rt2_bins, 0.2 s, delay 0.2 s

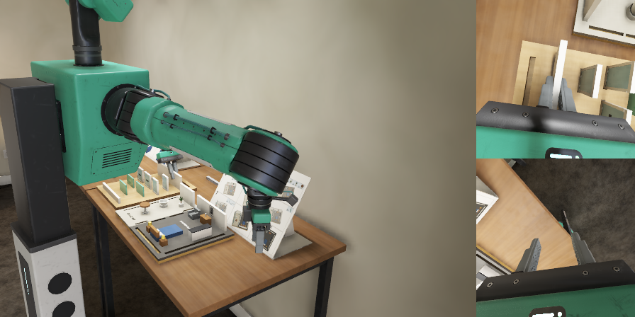R 321 -421 154, 0 0 -100, -61 -79 0, 52. L 551 332 63, -6 -47 -88, -99 12 0, 10. Base. Camera -410 -1091 757, 65 68 -33, 73 -68 3

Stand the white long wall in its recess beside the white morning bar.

0 128 128 128 128 128 128 135 128 128 143 128 128 127 254 128 128 128
